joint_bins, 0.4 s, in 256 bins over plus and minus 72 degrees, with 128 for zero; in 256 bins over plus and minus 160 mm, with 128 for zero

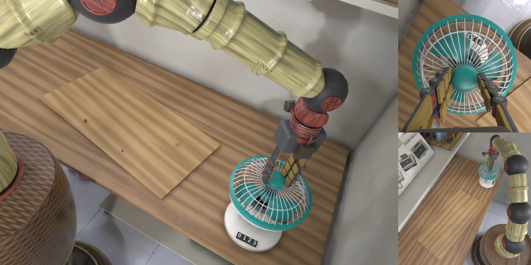R joints 71 33 19 65 0 63 84, 258 -677 251, -1 1 -100, -42 91 1, 43. Torso joints 265. Camera -257 -541 866, 68 11 -72, 28 -95 12

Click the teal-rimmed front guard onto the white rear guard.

128 129 129 128 128 126 128 67 128
